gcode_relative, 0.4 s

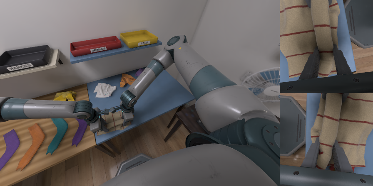R 423 -32 17, 2 23 -97, 100 -4 1, 30. L 430 89 18, -1 -14 -99, -100 5 0, 31. Base. Head -23 49. Camera 128 -30 651, 60 -25 -76, -38 -92 0

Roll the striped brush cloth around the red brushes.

T1 G91 G1 X-0.1 Y-0.4 Z0.4 A0.0 B0.0 C0.3 S40.4
T2 G91 G1 X0.7 Y0.2 Z0.1 A0.0 B0.2 C-0.1 S46.4
